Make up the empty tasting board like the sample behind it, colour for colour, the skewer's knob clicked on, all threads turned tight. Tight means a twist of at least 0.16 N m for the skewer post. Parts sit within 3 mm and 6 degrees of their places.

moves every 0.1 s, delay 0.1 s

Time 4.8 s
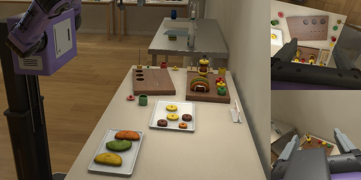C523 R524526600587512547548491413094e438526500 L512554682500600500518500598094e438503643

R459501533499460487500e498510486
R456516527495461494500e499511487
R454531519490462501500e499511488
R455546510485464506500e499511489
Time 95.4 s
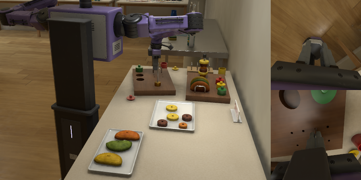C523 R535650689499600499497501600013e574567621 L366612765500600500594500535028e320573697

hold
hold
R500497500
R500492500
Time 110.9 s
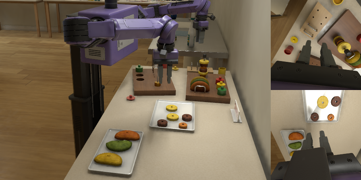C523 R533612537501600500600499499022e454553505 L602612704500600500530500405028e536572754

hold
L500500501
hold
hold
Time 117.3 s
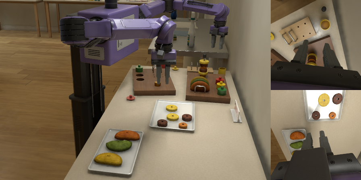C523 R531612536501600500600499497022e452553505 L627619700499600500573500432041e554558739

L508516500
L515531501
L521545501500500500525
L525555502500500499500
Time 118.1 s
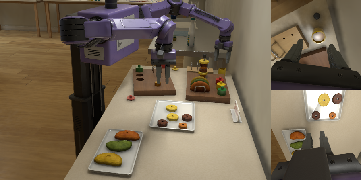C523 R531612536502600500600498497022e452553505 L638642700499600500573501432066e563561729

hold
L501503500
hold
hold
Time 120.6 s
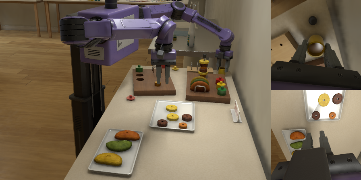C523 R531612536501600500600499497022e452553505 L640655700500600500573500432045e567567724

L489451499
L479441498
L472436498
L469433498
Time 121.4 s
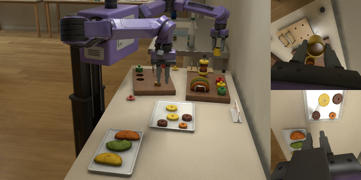C523 R531612536501600500600499497022e452553505 L628621699501600500573499432045e554558739

L490480499
L495490500
hold
hold
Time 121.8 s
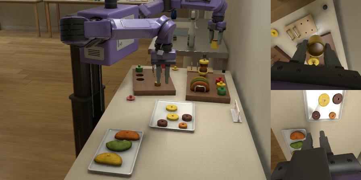C523 R531612536501600500600499497022e452553505 L624612699500600500573500432045e551557741

hold
B499500501
B493500508
B481500523
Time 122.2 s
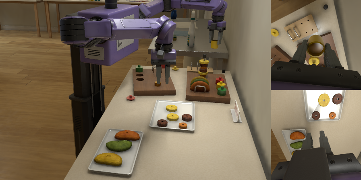C523 R531612536501600500600499497022e452553505 L623612699500600500573500432045e551557742

L498499502 B467499540
R496497504 B455498555
L494497506 B447497565
R497498503 B441496571
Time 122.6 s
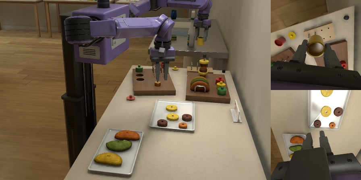C523 R530612550501600500600499509022e455553509 L601612724499600500581501441045e529557754

B439496572
L499499498 B441496569
B447497563
B455497554
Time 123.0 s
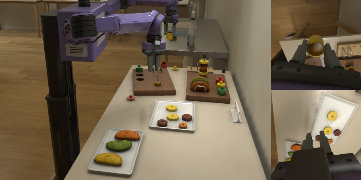C523 R523612575502600500595499530022e459553519 L556612760500600500591500459045e480558774

L502500498 B465498540
L504501498 B478499524
R503502498 B492499508
L506501496
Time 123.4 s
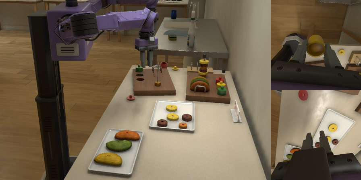C523 R517611586502600500592498540022e459553524 L530611773501600500595499469045e448558780

R504502497
hold
hold
hold
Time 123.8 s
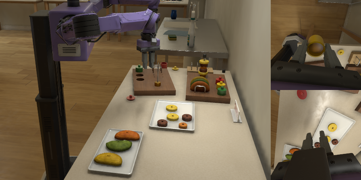C523 R518612585501600500592499540022e459553524 L533612772500600500595500469045e449557780

hold
hold
R506506497498500499500 L500501491 B500500500
R511512496496500498500 L496502482
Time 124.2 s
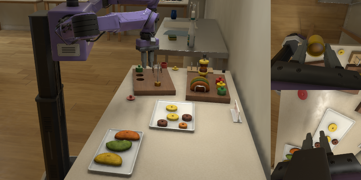C523 R518612585502600500592498540022e459553524 L532612772500600500595500469045e448557780

R520524492492500497500 L491504465
R530534489489500496540 L488507450
R538545485486500494540 L486511437500499500500
R542551483484500493534 L485514430
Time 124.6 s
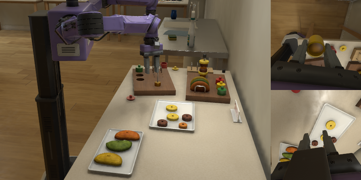C523 R525620583505600491592499540052e464552527 L529613761500600500595500469045e448557780

R543555483484500493500e538509525 L484516428
R542556484484500493500e539514527 L483517427
R539554485485500493500e537518528 L483519428499499500500e522488489
R536551487486500493500e533519528 L484521427e528487486
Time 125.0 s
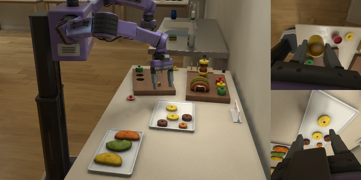C523 R538637577511596474592500539070e476554534 L524619738500600501595500470045e451555779

R528541490489499495500e526517523 L484522427e533486481
R521530493492499496500 L483522427e537484476
R512517496 L483521427e541483470
R505508498498500498500 L482522428499499500500e543485466
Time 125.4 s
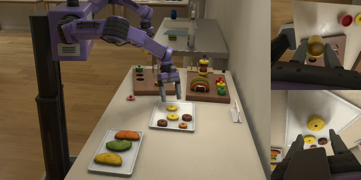C523 R547650574515591462592501540070e485560542 L519626715500600501596500471045e460550773

L483524429e545488461
L484527431e546493456
L486533437e544500455
L488538445e540507457
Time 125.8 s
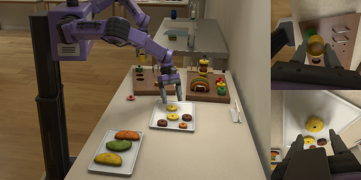C523 R548651574517591461592500540070e486561544 L514634693500600501596500472045e475545761

L491536459
L493529472
L496517485
L498509493
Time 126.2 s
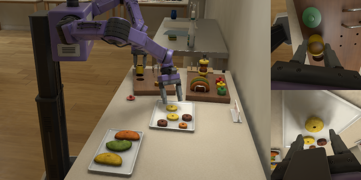C523 R548651574517591461592500540070e486561544 L511644680500600501596500472044e486547749

hold
hold
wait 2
L501497500501500500500
L501495501502499500500
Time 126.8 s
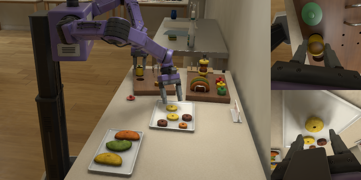C523 R548651574517591461592500540070e486561544 L511646678500600500596500472044e488548747

L501494501503499500500
L501495500503500499500
hold
L500498500
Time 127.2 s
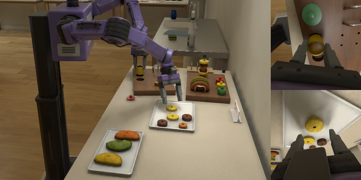C523 R548651574517591461592500540070e486561544 L511645679500600503596500472044e488547745

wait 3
L500499500
hold
hold
L500499500
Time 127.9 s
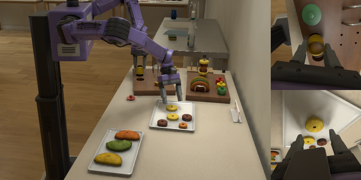C523 R548651574517591461592500540070e486561544 L511644679501600504596500472044e488546745

hold
L500499500
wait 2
L500501500
L500503500
L499505500
L499506500
L499506500
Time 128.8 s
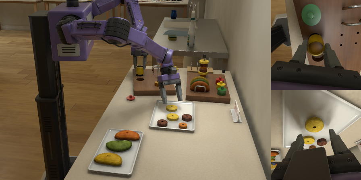C523 R548651574517591461592500540070e486561544 L511645679501600504596500472044e488547745

L499506500
L500506500
L500506500
L500506500
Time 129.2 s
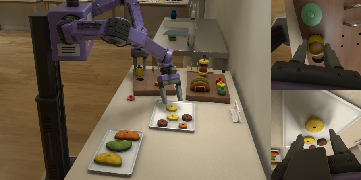C523 R548651574517591461592500540070e486561544 L511647679501600504596500472044e489547744

L499506500
L500507500
L500507500e503507499
L500506500
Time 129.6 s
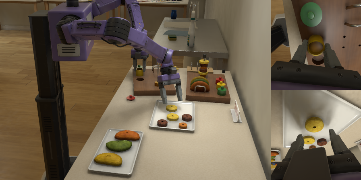C523 R548651574517591461592500540070e486561544 L511649679501600504596500472044e489548744

L500506500
L500506500
L500506500
L500505500
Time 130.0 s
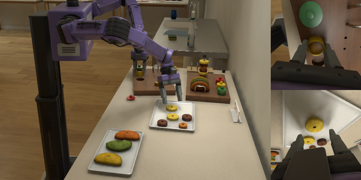C523 R548651574517591461592500540070e486561544 L511651679501600504596500472044e490550744

hold
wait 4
L499501500
hold
hold
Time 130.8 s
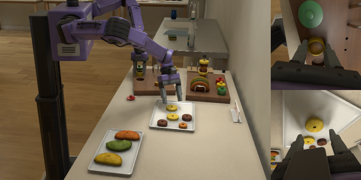C523 R548651574517591461592500540070e486561544 L511653679501600504596500472044e490551743

hold
R500500500500500500497 L500501500500500501512
hold
R500500500500500500497 L500501500
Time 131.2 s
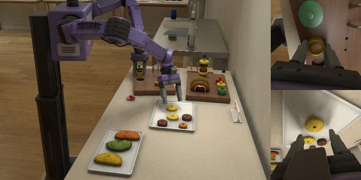C523 R548651574517591461592500540067e486561544 L511653679501600504596500472056e490551743

hold
R500500500500500500497
hold
R500501500 L500497500
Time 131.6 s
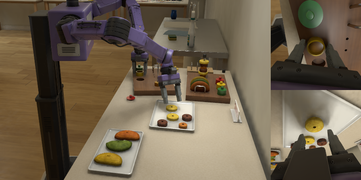C523 R548651574517591461592500540061e486561544 L511653679501600504596500472056e491551743

R500505500 L500493500
R500510500 L500483500
R499517500 L500472500e492487505
R499519500500500500497 L501462510e483482517
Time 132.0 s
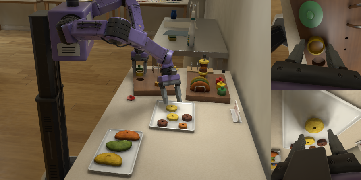C523 R548653574517591461592500540061e487561544 L511651679501600504596500472056e490550744

R499517500 L504455528e472482532
R499512500500500500497 L506451545e461483543
L507450555e454488548
R500502501500500499497 L507451559501500500500e451493547
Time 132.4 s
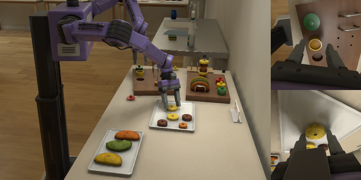C523 R548658574516591461592500540055e488564545 L512640683501600504596500472056e482544752

L507453560e450499543
R500500500 L508455560e451504539
R500500500500500500497 L508459560
L507466554
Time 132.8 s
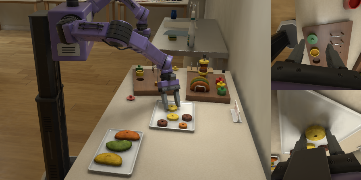C523 R548659574517591461592500540053e488564545 L515622704501600503596500472056e466543767

L505475543
L503484529
L502492516
R500500499
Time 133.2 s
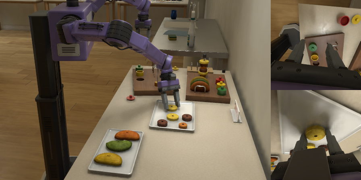C523 R548659574517591461592500540052e488564545 L517612719501600503596500472056e456546774

hold
hold
hold
R500494500
R500487501
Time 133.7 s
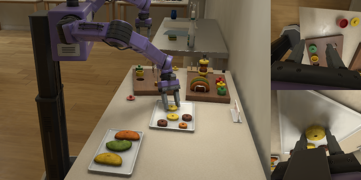C523 R548659574517591461592500540052e488564545 L517612721501600504596500472056e455546775

R498475509
R496465519
R493457535500501500500e503478510
R490453548e508475520
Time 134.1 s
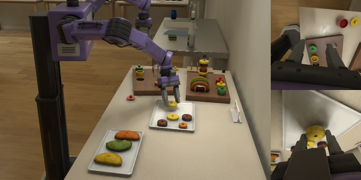C523 R548653576517591461592500540052e488561545 L517612721501600504596500472056e455546775

R488452559500502500500e511473528
R487453564e513471536
R486454565e512471540
R486454566500501501500e511471544
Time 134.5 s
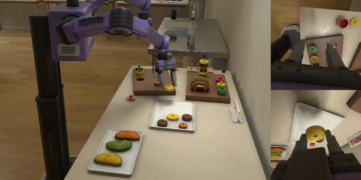C523 R544637593517591461592499538052e490552553 L517612721501600504596500472056e455546775

R485455566500502501500e508471546
R486457567e507474550
R486465567500502500500e505478553
R486474565e504484553
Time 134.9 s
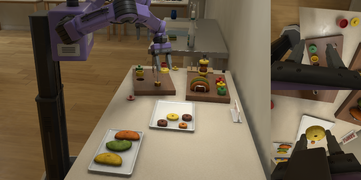C523 R541624612516591461593500537052e494543567 L517612721501600504596500472056e455546775

R488486555500501500500e504492546
R491496541
R495501524
hold
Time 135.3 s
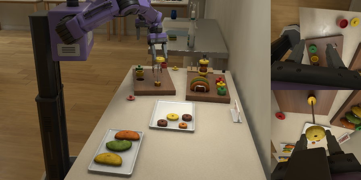C523 R536616633515591460593500535052e495539583 L517612721501600504596500472056e455546775

hold
hold
hold
hold
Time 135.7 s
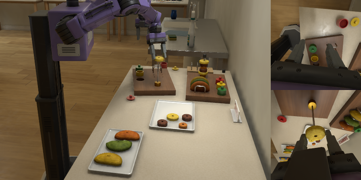C523 R536617636515591461594500535052e495539585 L517612721501600504596500472056e455546775

R500501499
R499503498
R499507498
R499511498
R499517499
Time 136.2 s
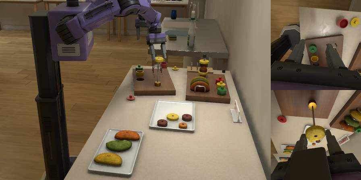C523 R535618636515591461593500535052e495539585 L517612721501600504596500472056e455546775

R500524500
R500533500e508518503
R500542500e510525504
R500548500e510528505
